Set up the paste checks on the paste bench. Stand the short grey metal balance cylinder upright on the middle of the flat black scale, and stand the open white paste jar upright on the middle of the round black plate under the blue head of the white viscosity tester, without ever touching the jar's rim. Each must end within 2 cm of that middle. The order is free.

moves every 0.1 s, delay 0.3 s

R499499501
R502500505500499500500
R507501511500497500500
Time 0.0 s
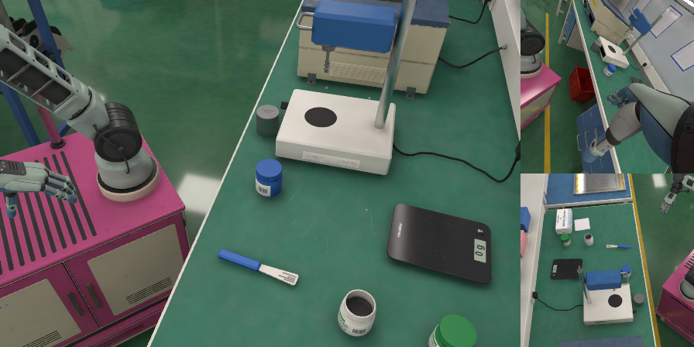C545 R403648383500600500586500551081t513490603i518589604m503590605r489590602l476588586e347603465

R515502520499494499500
R522503529499491499500
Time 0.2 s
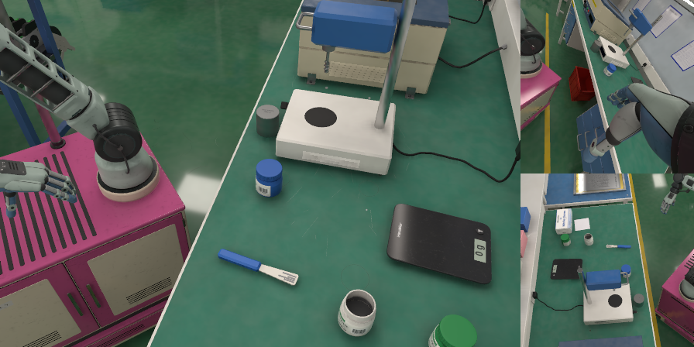C545 R403648383500600500586500551081t513490603i518589604m503590605r489590602l476588586e347603465

R527504536499489499500e506492517
R530504540498487499500e506493517
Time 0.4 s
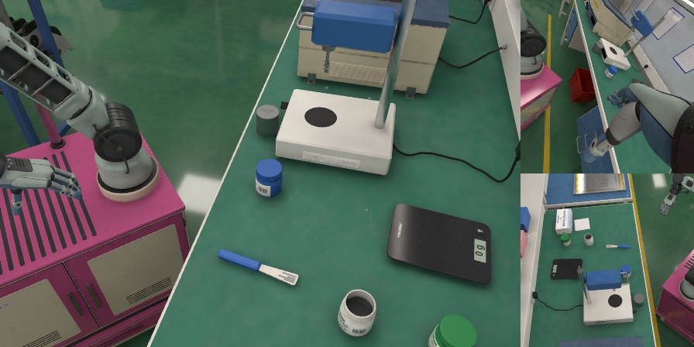C545 R405649386500600500585500553081t513490603i518589604m503590605r489590602l476588586e347603466

R531504541498487498500e503495515
R533505543499487498500
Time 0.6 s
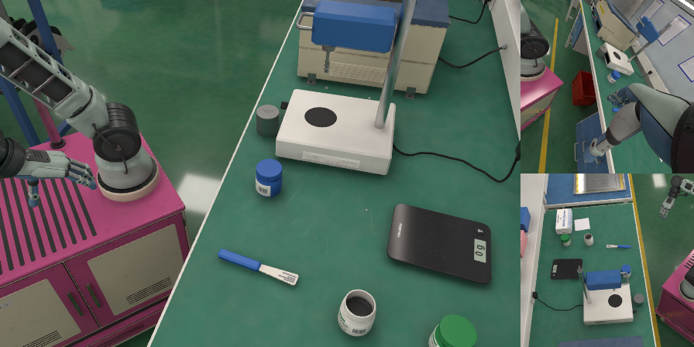C545 R410650393501600499580500560081t513490603i518589604m503590605r489590602l476588586e348602469

R532505542499487498500
R531504543499487498500
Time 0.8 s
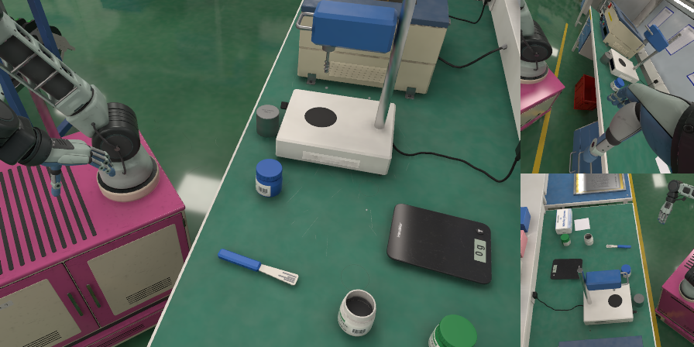C545 R417651401502600497574500567081t513490603i518589604m503590605r489590602l476588586e349600472

R531504542499487498500e500499503
R532504542499487498500e503499501
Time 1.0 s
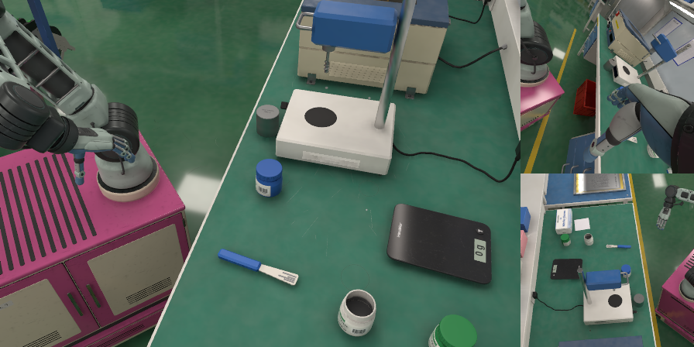C545 R425652411503600497567500574081t513490603i518589604m503590605r489590602l476588586e349599475

R532504542500487498500e504499497
R532504542500487498500e506498495
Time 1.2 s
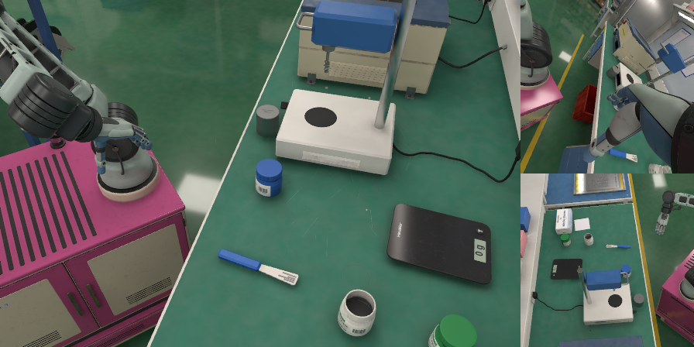C545 R432653420505600496559500580081t513490603i518589604m503590605r489590602l476588586e349600476

R532504543500487498500e509497494
R531503542499487497500e510497494
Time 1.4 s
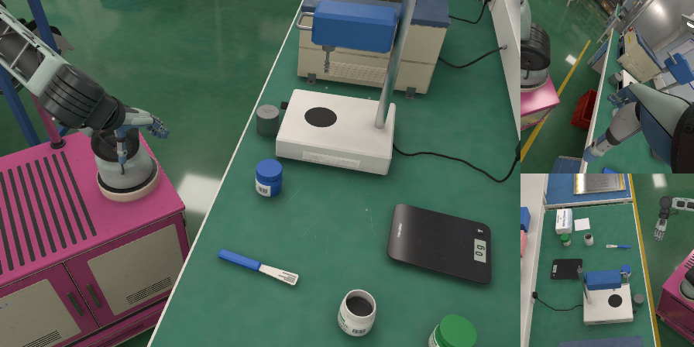C545 R441654431507600496549500587081t513490603i518589604m503590605r489590602l476588586e350599476

R532503543499487497500
R532502543500488497500
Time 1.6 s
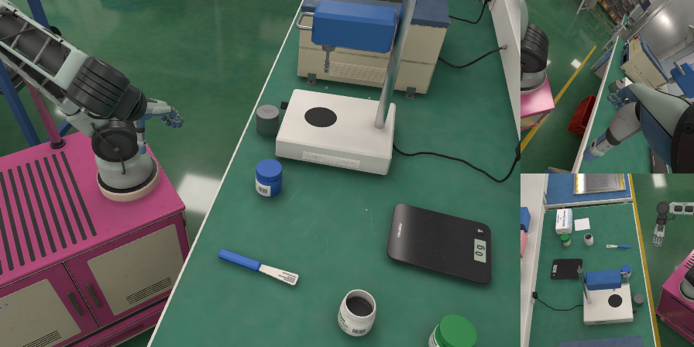C545 R446655437508600496543500590081t513490603i518589604m503590605r489590602l476588586e351599476

R531503543500488497500
R531503542500488496500
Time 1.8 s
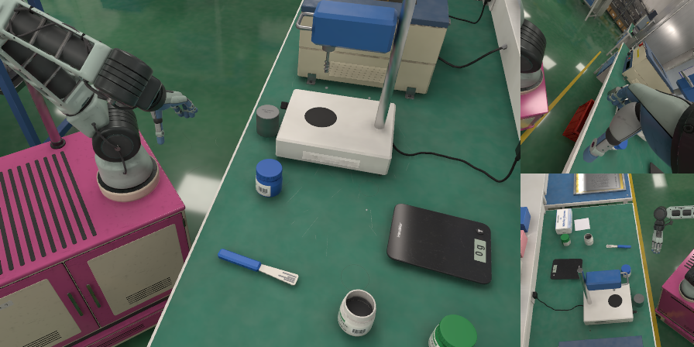C545 R453655446511599496533500594081t513490603i518589604m503590605r489590602l476588586e353598474

R532505542500488497500
R531506542500487497500e532490503
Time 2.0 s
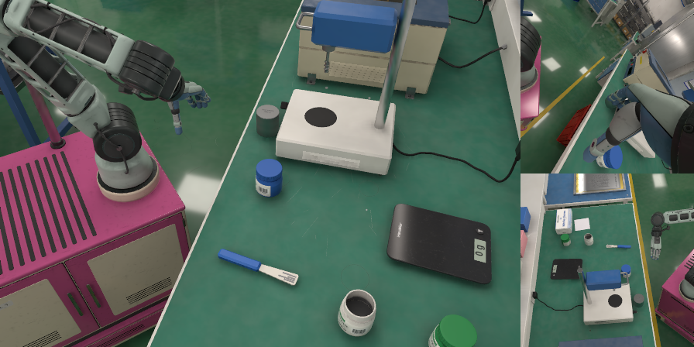C545 R461656456512599497525500597081t513490603i518589604m503590605r489590602l476588586e357597473

R532508542500486497500
R532510541500486498500
